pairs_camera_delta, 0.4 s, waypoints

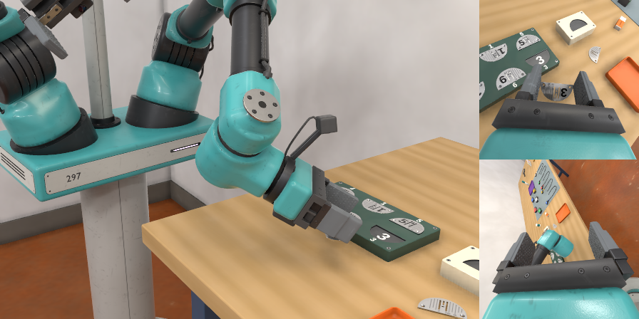R -186 -173 653, 58 67 -46, -75 66 2, 94. L 151 81 772, 87 48 9, -12 38 -92, 57. Camera 428, 1 -93 -37

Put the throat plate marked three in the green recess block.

R: position x=+0 y=+0 z=+0 | L: position x=+30 y=-5 z=+14 rotation rx=-1.4 ry=-24.5 rz=-7.2 grip=-11
